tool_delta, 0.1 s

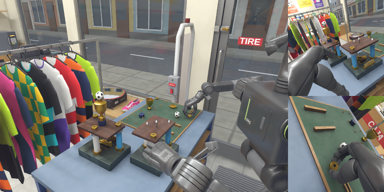R 321 669 1187, 0 100 0, -100 0 -4, 19, tips 15 29 124, 23 63 125, 6 62 125, -10 40 63, -21 39 57. L 74 467 521, 8 82 56, 66 38 -65, 96, tips 15 12 123, 21 -106 124, 4 -106 125, -13 -107 122, -28 -104 102. Base. Camera 1606, 0 40 91, 100 0 0

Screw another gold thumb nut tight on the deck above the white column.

R512511461500500497485t501513496i499492498m500492497r500500497l501500498 L500500500500500500500 B500500500
